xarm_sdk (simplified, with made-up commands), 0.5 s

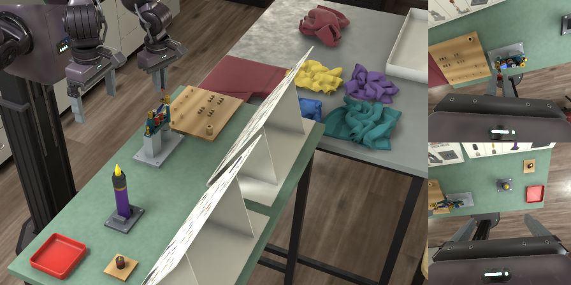R 442 -290 328, 0 0 -100, 0 -100 0, 110. L 438 -7 208, 0 1 -100, -33 -94 -1, 11. Base. Camera 1134 -1083 1047, -34 69 -63, 90 44 0
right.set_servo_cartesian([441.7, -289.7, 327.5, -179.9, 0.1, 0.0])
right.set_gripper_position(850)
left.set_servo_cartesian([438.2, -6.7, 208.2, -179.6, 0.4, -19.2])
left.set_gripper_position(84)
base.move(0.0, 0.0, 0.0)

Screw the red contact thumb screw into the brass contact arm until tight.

right.set_servo_cartesian([441.4, -289.3, 327.7, -180.0, 0.1, 0.0])
left.set_servo_cartesian([438.2, -6.9, 197.4, -179.6, 0.3, -19.3])
left.set_gripper_position(45)
base.move(0.0, 0.1, 0.0)
